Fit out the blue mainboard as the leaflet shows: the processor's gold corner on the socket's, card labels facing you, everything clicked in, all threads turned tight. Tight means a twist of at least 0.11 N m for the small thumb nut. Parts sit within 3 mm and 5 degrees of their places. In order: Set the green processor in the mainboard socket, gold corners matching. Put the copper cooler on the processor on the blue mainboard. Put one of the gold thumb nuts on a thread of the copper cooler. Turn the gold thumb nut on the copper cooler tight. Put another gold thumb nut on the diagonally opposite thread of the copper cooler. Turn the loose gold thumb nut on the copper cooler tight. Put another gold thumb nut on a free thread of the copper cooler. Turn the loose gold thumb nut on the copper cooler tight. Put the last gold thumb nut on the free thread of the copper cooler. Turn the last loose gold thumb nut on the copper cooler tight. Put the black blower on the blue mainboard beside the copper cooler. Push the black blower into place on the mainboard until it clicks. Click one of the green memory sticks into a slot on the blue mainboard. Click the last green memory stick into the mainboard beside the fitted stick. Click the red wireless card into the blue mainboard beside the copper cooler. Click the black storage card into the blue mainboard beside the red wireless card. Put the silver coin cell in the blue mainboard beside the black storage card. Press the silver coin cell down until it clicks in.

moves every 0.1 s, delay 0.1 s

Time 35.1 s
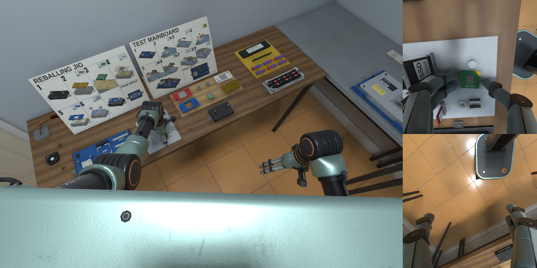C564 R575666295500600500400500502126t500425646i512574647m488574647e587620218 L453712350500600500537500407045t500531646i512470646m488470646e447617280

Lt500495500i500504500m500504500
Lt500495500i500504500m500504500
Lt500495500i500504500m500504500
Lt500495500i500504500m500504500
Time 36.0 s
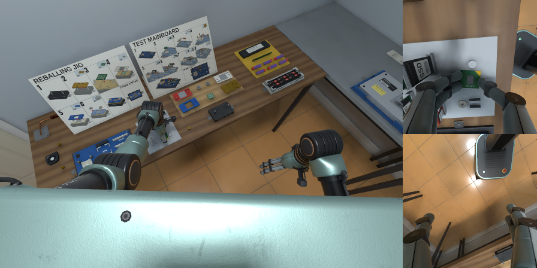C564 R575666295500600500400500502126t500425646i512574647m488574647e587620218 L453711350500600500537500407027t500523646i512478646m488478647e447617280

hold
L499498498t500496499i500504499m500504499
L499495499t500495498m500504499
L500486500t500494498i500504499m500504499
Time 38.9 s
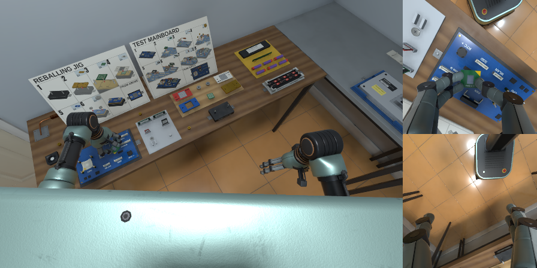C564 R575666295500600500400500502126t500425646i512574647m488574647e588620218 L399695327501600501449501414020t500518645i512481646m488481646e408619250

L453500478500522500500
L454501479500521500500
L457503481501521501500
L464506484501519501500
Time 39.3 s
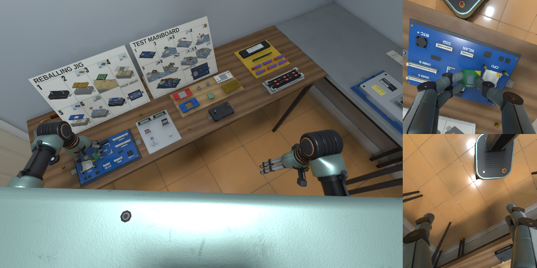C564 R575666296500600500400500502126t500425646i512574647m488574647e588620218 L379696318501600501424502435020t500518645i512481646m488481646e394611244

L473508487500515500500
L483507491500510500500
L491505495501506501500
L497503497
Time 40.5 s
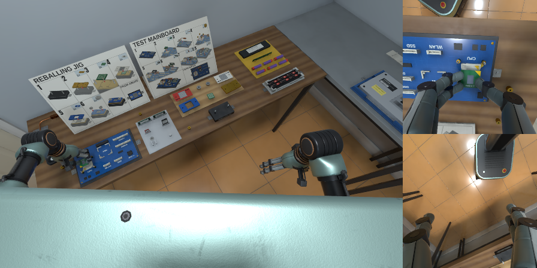C564 R575666296500600500400500502126t500425646i512574647m488574647e588620218 L368700313501600502412502452020t500518645i512481646m488481646e389607243

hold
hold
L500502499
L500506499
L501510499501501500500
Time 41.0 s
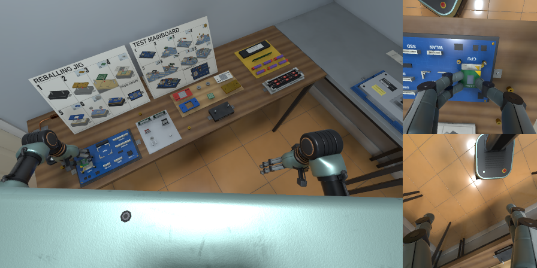C564 R575666296500600500400500502126t500425646i512574647m488574647e588620218 L368700313501600502412502452020t500518645i512481646m488481646e390608243

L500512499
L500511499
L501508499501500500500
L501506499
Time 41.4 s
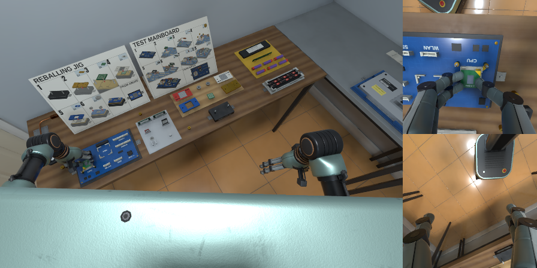C564 R575666296500600500400500502126t500425646i512574647m488574647e588620218 L368705313501600503412502453020t500518645i512481646m488481646e392610245

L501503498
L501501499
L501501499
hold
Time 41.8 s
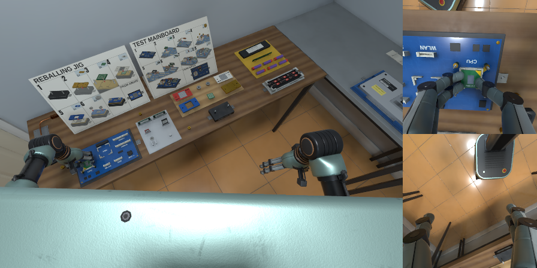C564 R575666296500600500400500502126t500425646i512574647m488574647e588620218 L368707313501600504412503453020t500518645i512481646m488481646e393610246

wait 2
Lt500494498i500503499m500503499
Lt500499500i500499500m500499500
L501500499t500505500i500496500m500496500
Lt500507501i500494501m500494501
Lt500508501
Li500494501m500496501
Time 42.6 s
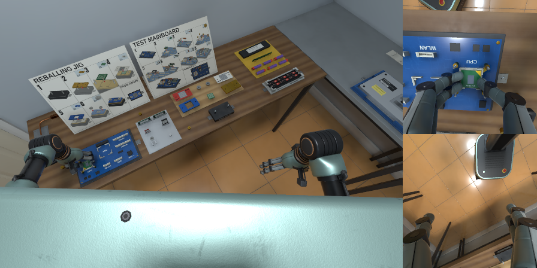C564 R575666296500600500400500502126t500425646i512574647m488574647e588620218 L368707313501600503412503453027t500523645i512480646m488478646e393610246

Lt500501500i500493501
Li500492502
Li500492502
Li500491502
L501496500
L501491500i500490502
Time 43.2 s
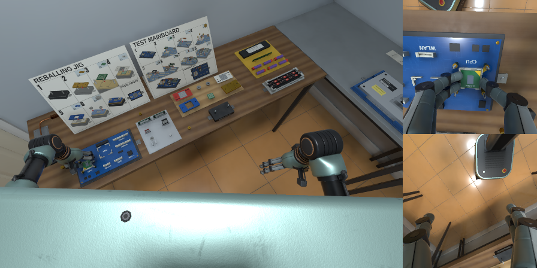C564 R575666296500600500400500502126t500425646i512574647m488574647e588620218 L368707313501600503412503453031t500526646i512479645m488475647e393610246

L501484499i500498501
L500476498i500503500
L500475499i500505499
L500479499
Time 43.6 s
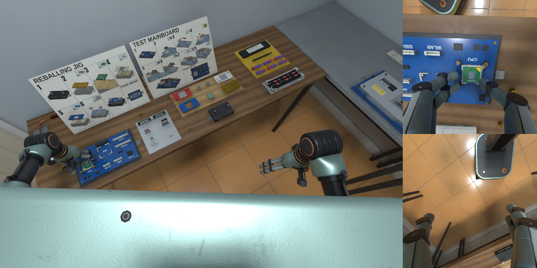C564 R575666296500600500400500502126t500425646i512574647m488574647e588620218 L368701313501600504412502453035t500526646i512472647m488475647e389608242

L500486499
hold
L501498499
hold
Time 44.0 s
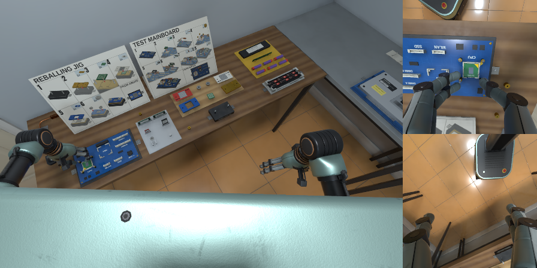C564 R575666296500600500400500502126t500425646i512574647m488574647e588620218 L368695313501600504412503453033t500526646i512475647m488475647e386605240

hold
hold
B501502499
B502509497
B505520495
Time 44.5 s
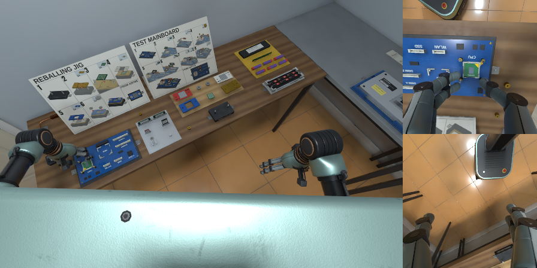C564 R575666296500600500400500502126t500425646i512574647m488574647e588620218 L368695313501600504412503453033t500526646i512475646m488475647e386605240

B508531492
B510540489
B512548486
B514554484
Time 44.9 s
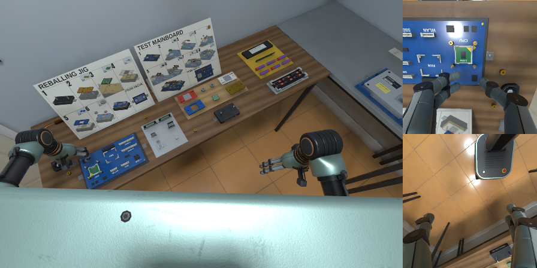C564 R575666296500600500400500502126t500425646i512574647m488574647e589620218 L368695313501600504412502453033t500526646i512475646m488475647e387605239

B516560483
B517564482
B517565481
B517565481
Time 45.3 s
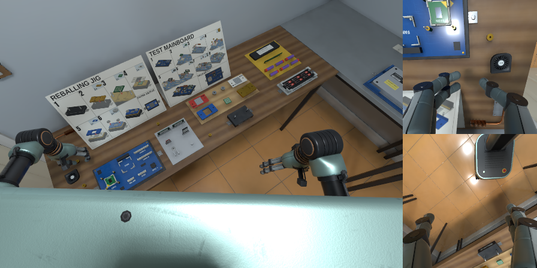C564 R575666296500600500400500502126t500425646i512574647m488574647e591620218 L368695313501600504412502453033t500526646i512475646m488475647e389605239

B516563482
B516561482
B515556484
B513549486
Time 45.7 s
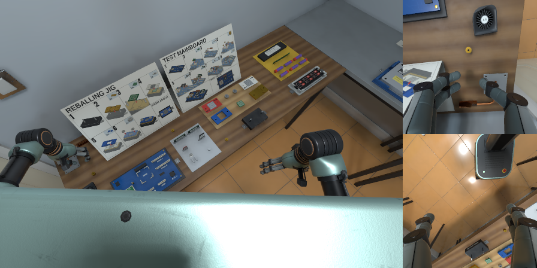C564 R576666296500600500400500502126t500425646i512574647m488574647e591620218 L369695313501600503412503453033t500526646i512475646m488475647e390605239

B510541488
B508532490
B506523494
B503512497
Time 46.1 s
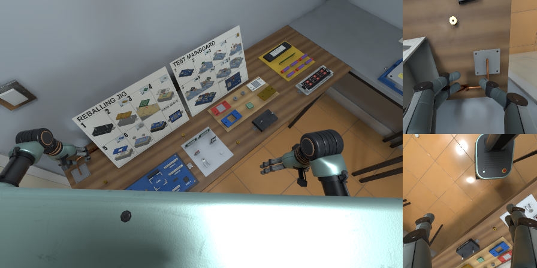C564 R576666295500600500400500502126t500425646i512574647m488574647e591620217 L369696313501600503412503453033t500526646i512475646m488475647e389604239

hold
hold
hold
hold
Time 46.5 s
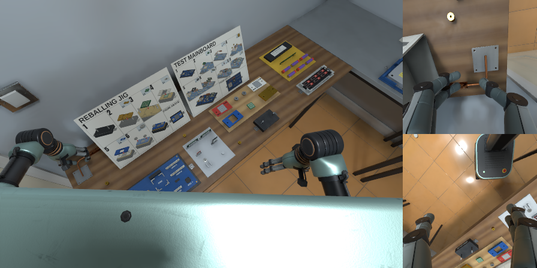C564 R576666295500600500400500502126t500425646i512574647m488574647e588620218 L368695313501600503412502453033t500526646i512475646m488475647e386604240

hold
hold
hold
hold
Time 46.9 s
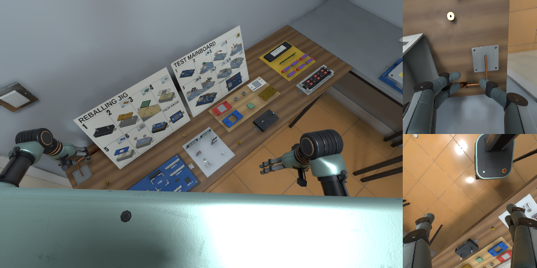C564 R576666296500600500400500502126t500425646i512574647m488574647e588620218 L368695313501600503412503453033t500526646i512475646m488475647e387605240

hold
L501498501500505501500m500501500
L501499504500511501500t500496499i500503499m500503499
L500499510500521501500t500499500i500502500m500502500
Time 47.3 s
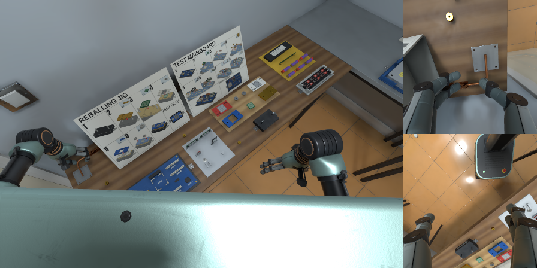C564 R575666296500600500400500502126t500425646i512574647m488574647e587620218 L368695314501600503409502458033t500525646i512475646m488476647e386605241

L500499515499531502500t500496499i500503500m500503499
L501500517499539503500t500501500i500500501m500500501
L502502519499545503500m500499500
L502506517498547503500i500499500
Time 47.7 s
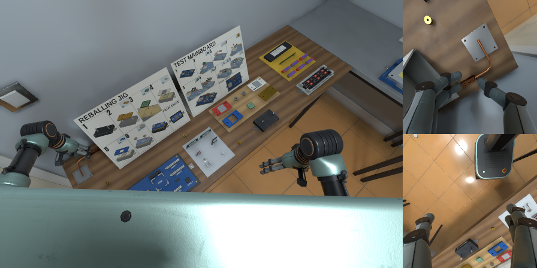C564 R575666296500600500400500502126t500425646i512574647m488574647e588620218 L368696320499600502400499506028t500523645i512477647m488478647e390607247

L501510515498546504500
L500512512498542503500
L501512509498537502500
L501509505499527502500
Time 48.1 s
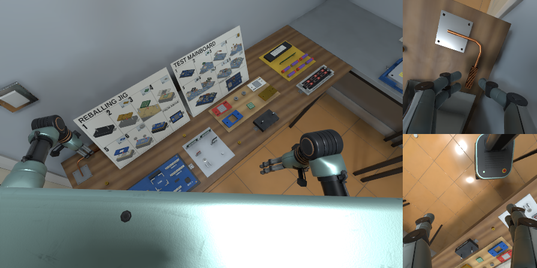C564 R575666295500600500400500502126t500425646i512574647m488574647e588620218 L368700327496600500424497565030t500524645i512477647m488477646e396611256

L500505502500516501500
L500502501500508501500
hold
hold
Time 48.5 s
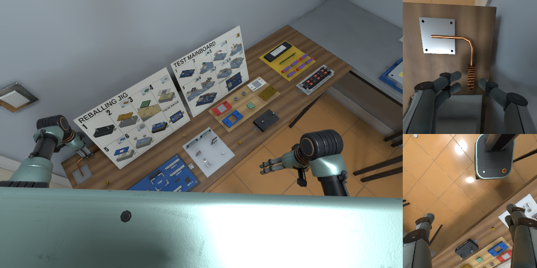C564 R575666295500600500400500502126t500425646i512574647m488574647e588620218 L368703328495600501440497580030t500524645i512477647m488477646e398611260

hold
hold
L499502499503499500500
L497506499505499501500
L497511499505500501500
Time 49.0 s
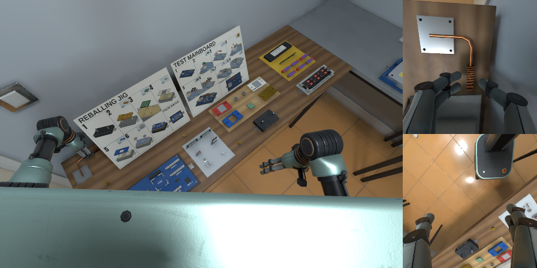C564 R575666295500600500400500502126t500425646i512574647m488574647e588620218 L368704328495600503439494579030t500524645i512477647m488477646e398611260

L498515499504500501500
L500516499
L501515499501500500500
L501510500
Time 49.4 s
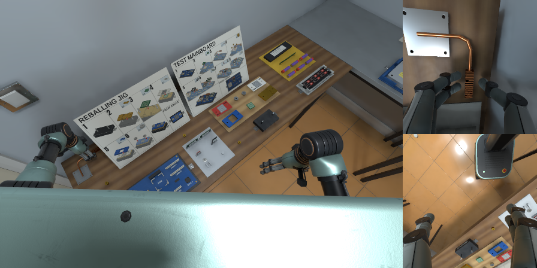C564 R575666296500600500400500502126t500425646i512574647m488574647e588620218 L367710328494600508439490579030t500524645i512477647m488477646e400612261

L500504500
L500501499
hold
hold
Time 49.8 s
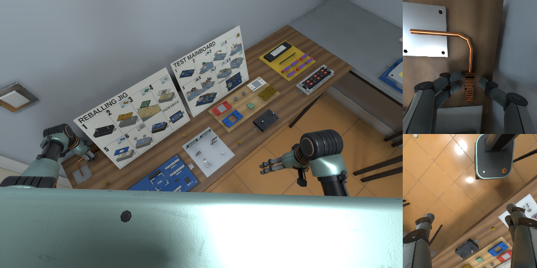C564 R575666296500600500400500502126t500425646i512574647m488574647e587620218 L367712329494599508439490579030t500524645i512477646m488477646e401612264

Lt500497500i500503500m500503500
Lt500496500i500504500m500504500
Lt500496500
Lt500496500i500504500m500504500
Lt500496500i500504500m500504500
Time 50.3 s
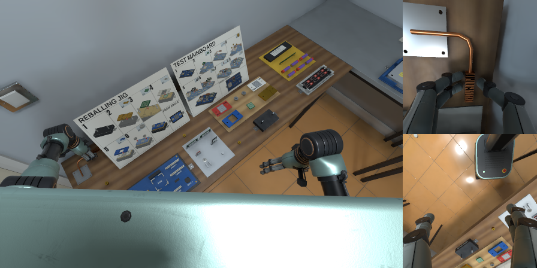C564 R575666296500600500400500502126t500425646i512574647m488574647e588620218 L367712328494599508439490579023t500520645i512481646m488480646e401612264

Lt500496500
Lt500496501i500504501m500504501
Lt500496501i500504501m500504501
Lt500498500i500504500m500504500
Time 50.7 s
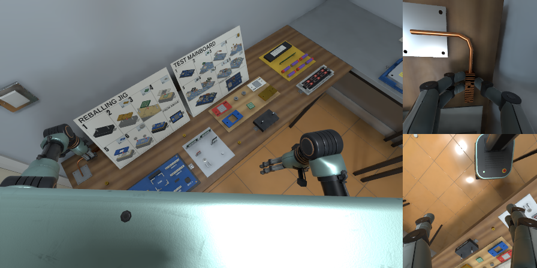C564 R575666296500600500400500502126t500425646i512574647m488574647e588620218 L367712328494599508439490579014t500516646i512484647m488484647e401612264

Lt500498499i500501499m500501499
Lt500490495i500506497m500506497
Lt500482492i500512495m500512495
Lt500478489i500516493m500516493
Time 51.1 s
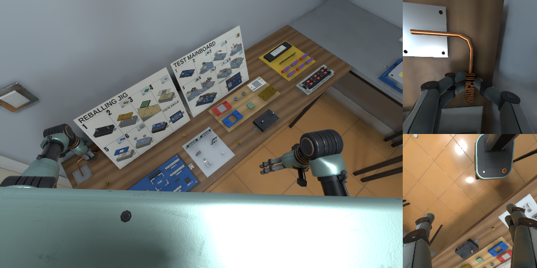C564 R575666296500600500400500502126t500425646i512574647m488574647e588620218 L367713328494600508439490579012t500515645i512486646m488486646e401612264

L501497499m500516494
L500493499t500480490
L500485499i500516494
L500478499
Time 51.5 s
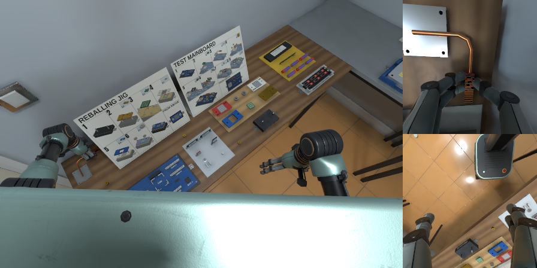C564 R575666295500600500400500502126t500425646i512574647m488574647e588620218 L367711328494599508439490579010t500513645i512486646m488486646e401612262

L500478498
L500482499
L501490499
L501495500
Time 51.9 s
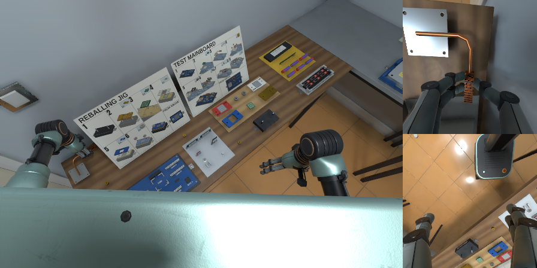C564 R575666296500600500400500502126t500425646i512574647m488574647e588620218 L367703329494599508439490579010t500513644i512485647m488485646e397612257

hold
hold
Lt500482492i500518493m500517493
hold
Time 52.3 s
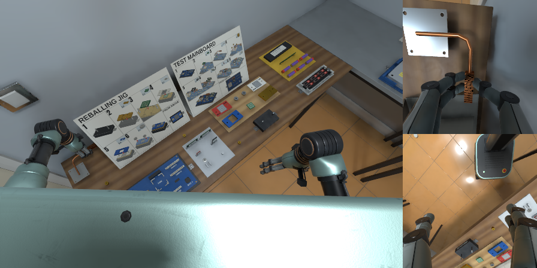C564 R575666295500600500400500502126t500425646i512574647m488574647e588620218 L367703328494599508439490579010t500513644i512485647m488485646e397611256

hold
L500494499
L501487499
L502477497499500500500
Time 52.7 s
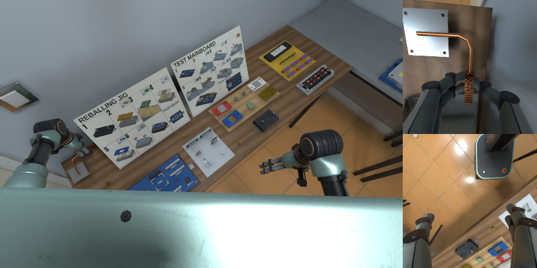C564 R575666295500600500400500502126t500425646i512574647m488574647e588620218 L367701328494599508439490579010t500513645i512486647m488486646e396611256

L504470494
L510471487499500499500
L516477479
L524485470498499499500
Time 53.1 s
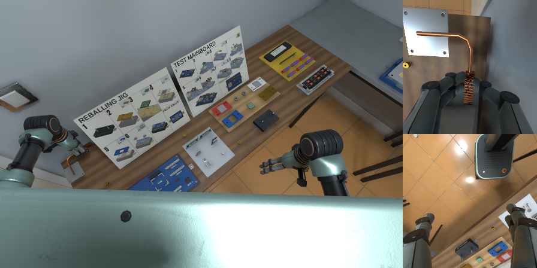C564 R575666295500600500400500502126t500425646i512574647m488574647e588620218 L370690325494600507439491579010t500513645i512486647m488486646e391608248

L530493463
L533498462498500499500
L535499464
L539499471498500499500
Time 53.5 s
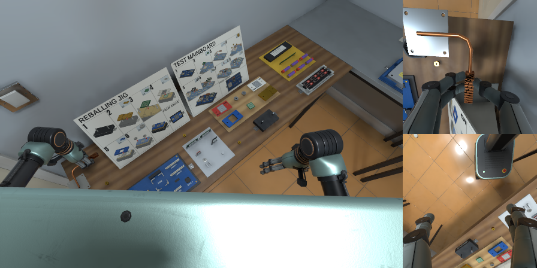C564 R575666296500600500400500502126t500425646i512574647m488574647e588620218 L382688310495600505439493579010t500513645i512486647m488486646e386604234

L544499478
L548499487498500499500
L550499493498500499500
L552499497
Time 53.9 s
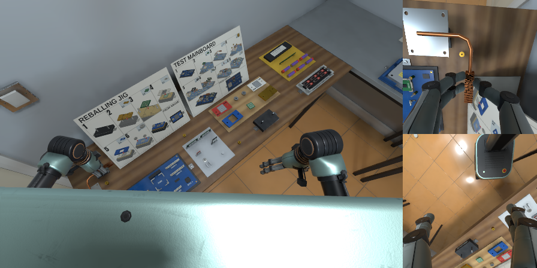C564 R575666296500600500400500502126t500425646i512574647m488574647e588620218 L402688302496600502438495579010t500513645i512486647m488486646e392608225

L551499497499500499500
L551499496498499499500
L551499496498499499500
L550500497498500499500t500482492i500518492
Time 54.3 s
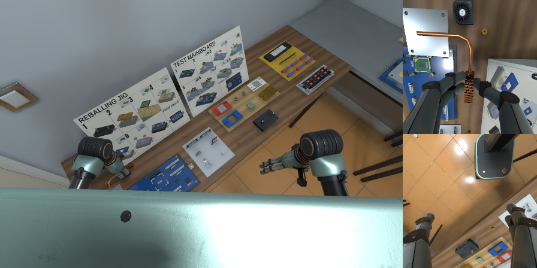C564 R575666296500600500400500502126t500425646i512574647m488574647e587620218 L423688301497600500438498578010t500513645i512486647m488486646e414620222

L548502497
L539508497499500499500
L529514497499500499500
L517520498
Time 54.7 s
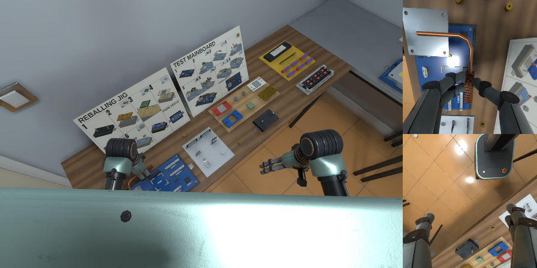C564 R575666296500600500400500502126t500425646i512574647m488574647e587620218 L442690300498600499438500578010t500513645i512486647m488486646e438625221

L507522498499500500500
L501518499
L500512500
hold
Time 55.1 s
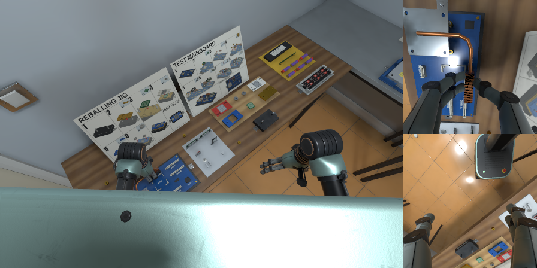C564 R575666296500600500400500502126t500425646i512574647m488574647e587620218 L445699300498600497438501578010t500513645i512486647m488486646e445625223

hold
hold
hold
L499500499
hold
